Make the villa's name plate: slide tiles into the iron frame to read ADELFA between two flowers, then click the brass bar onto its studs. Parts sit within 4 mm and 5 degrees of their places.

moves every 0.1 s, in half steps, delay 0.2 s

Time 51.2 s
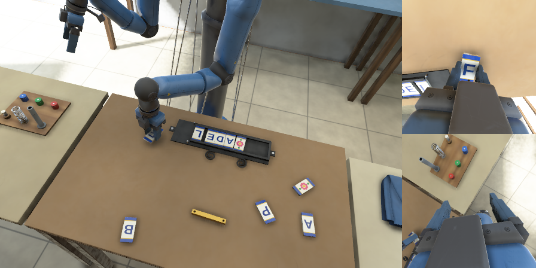C552 R378659475461588473457508590094e448664523 L469703405499600500413500549036e531665453

L597502532501470498500
L574508525501476498500
L551514517501484498500
L527520509
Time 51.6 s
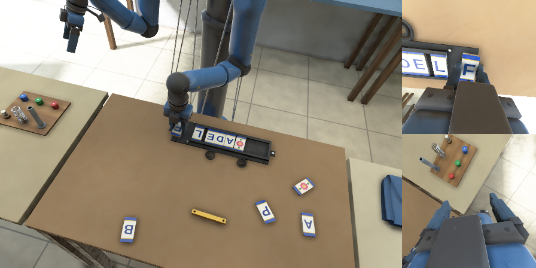C552 R378659475461588473457508590094e448664523 L489703412499600500405499530036e543665464

L507522503500498500500
L500516500
hold
hold
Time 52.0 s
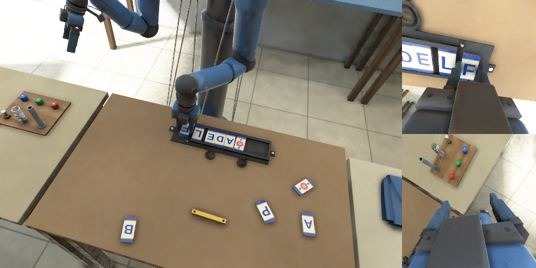C552 R378659475461588473457508590094e448664523 L493708414500600500403500525036e548664470

hold
L504502495
L508504491
L515502489
L523500492
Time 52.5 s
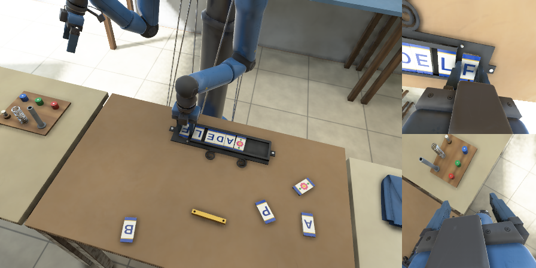C552 R378659475461588473457508590094e448664523 L494708413500600500403500526036e548664470

L531500494
L536500491
L534498491
L530500491
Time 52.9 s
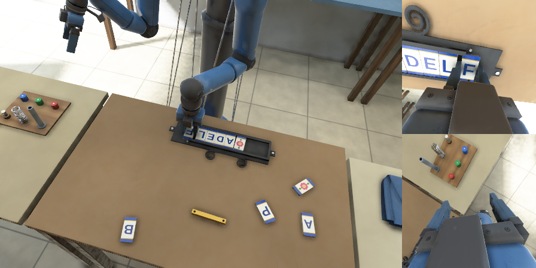C552 R378659475461588473457508590094e448664523 L499709411500600501403500526036e548663472

L522500494
L512500497498500499510
L505500498498500499508
hold
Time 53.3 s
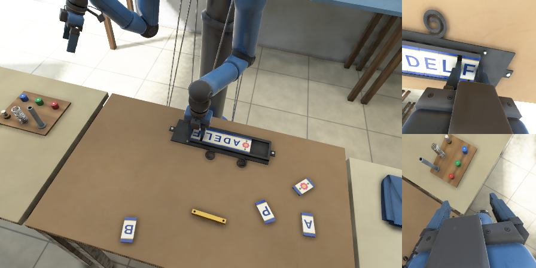C552 R378659475461588473457508590094e448664523 L505709409500600500403500526036e548663475

hold
hold
hold
L500486500500500500506
L503476499
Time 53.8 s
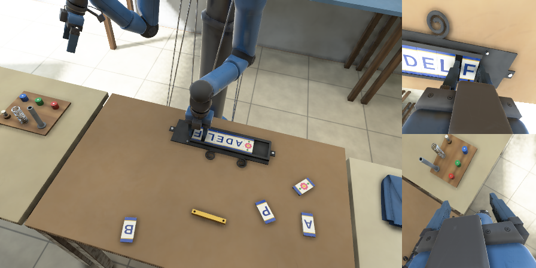C552 R378659475461588473457508590094e448664523 L506709409500600500403500526044e548663476

L514476487
L531480472500498500500
L551486452
L565494439500496500500
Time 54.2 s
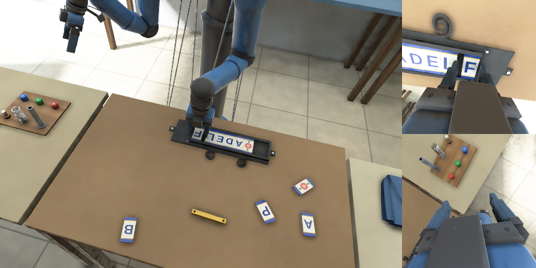C552 R378659475461588473457508590094e448664523 L507705408500600500403500526050e547663475

L574498427
L581500421501498498500
L584500418501496498500
L585500417
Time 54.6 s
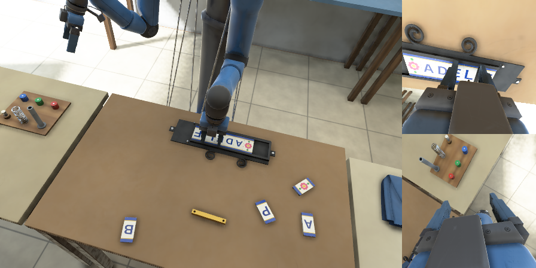C552 R378659475461588473457509590094e448664523 L520703395499600500403499523050e541664470

L585500417499496497500
L584500418
L584498418498496499500
L584498418
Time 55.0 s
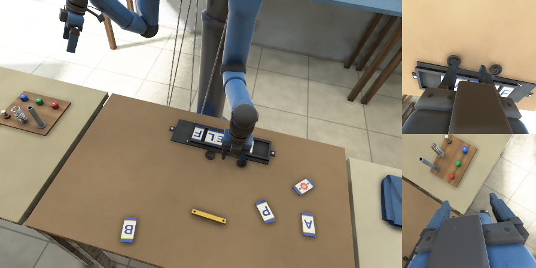C552 R378659475461588473457509590094e448664523 L539703378500600500402499521050e538665455

L584500418501496498500
L584500418
L585500417498498499500
L583500418498496499500
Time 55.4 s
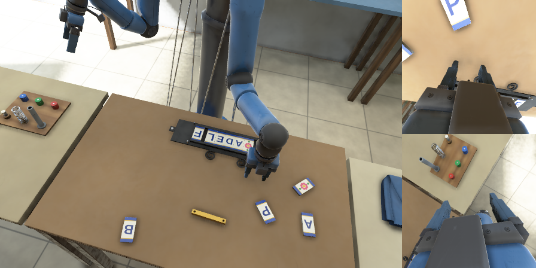C552 R378659475461588473457509590094e448664523 L560703358500600501402499518050e544661431

L583498418
L583498418498496499500
L578500422
L571500430498498499500
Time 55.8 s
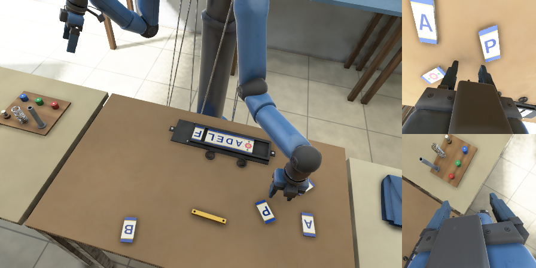C552 R378659475461588473457509590094e448664523 L576703342499600501401499516050e551654417

L556498444
L542498457499498497500
L524498473
L510498487
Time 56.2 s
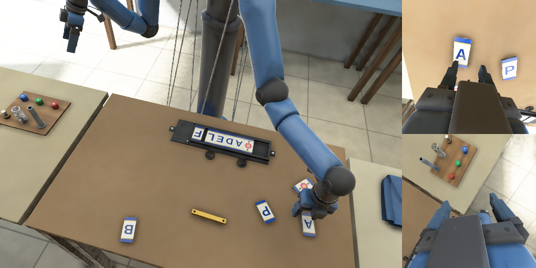C552 R378659475461588473457508590094e448664523 L591703328499600500401499514050e561641402

hold
hold
L500500500
hold
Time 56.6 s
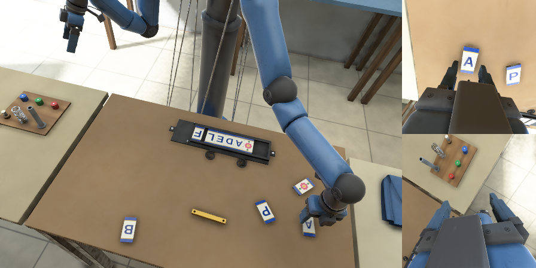C552 R378659475461588473457508590094e448664523 L595703324500600500401500513050e564636397

L500502500
L501512498
L500524496499498502500
L500528496
L502526496
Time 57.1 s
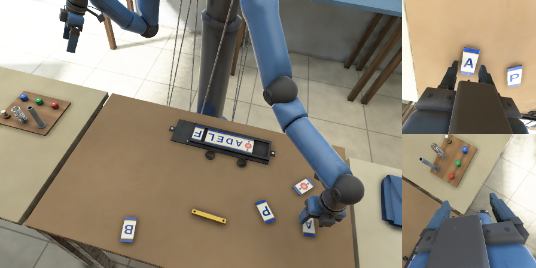C552 R378659475461588473457508590094e448664523 L595706324500600500401500513050e564635396

L501516498
L500508500500500500476
hold
hold
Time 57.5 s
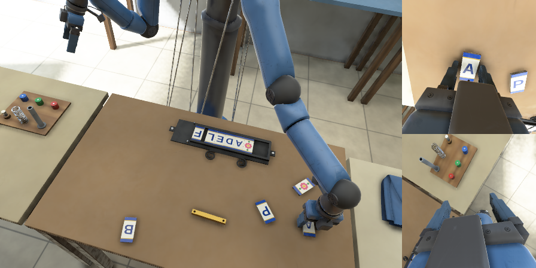C552 R378659475461588473457508590094e448664523 L595710323500600500401500512050e565633395

hold
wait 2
L500498500
L499484502
L497472503
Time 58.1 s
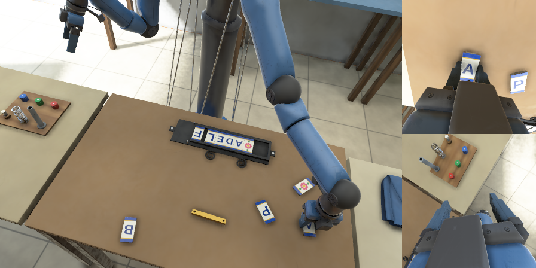C552 R378659475461588473457508590094e448664523 L595710323499600500401500512036e565633395

L486470513
L469474528
L447484547500502500500
L432492563
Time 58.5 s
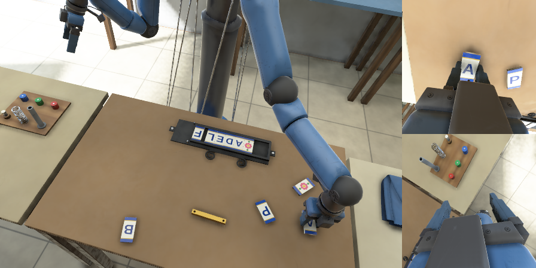C552 R378659475461588473457508590094e448664523 L594705324500600500401500512036e563636398

L419498572502504501500
L413500578
L412500580502504501500
L412500580
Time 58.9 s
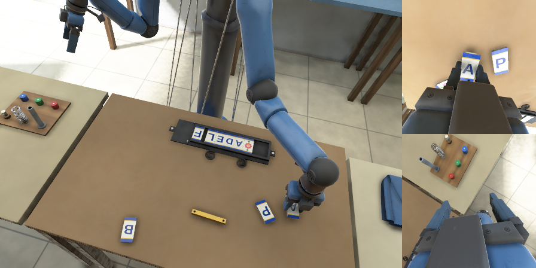C552 R378659475461588473457508590094e448664523 L580703336500600499401500514036e554651412

L412500580502504501500
L412502580
L411502577500502500500
L410502579500504500500
